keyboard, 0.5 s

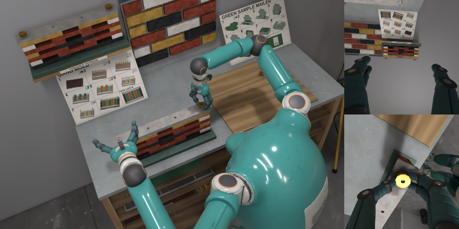R 14 1203 1080, 0 100 0, 80 0 -60, 20, tips 0 -18 145, 12 20 146, -12 19 146. L -297 961 747, -40 24 88, -91 0 -41, 126, tips 0 75 145, 12 -74 147, -12 -74 147. Base. Camera 1421, -8 76 65, 99 10 0

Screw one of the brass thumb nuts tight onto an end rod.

R> d2 w3 e60 x15
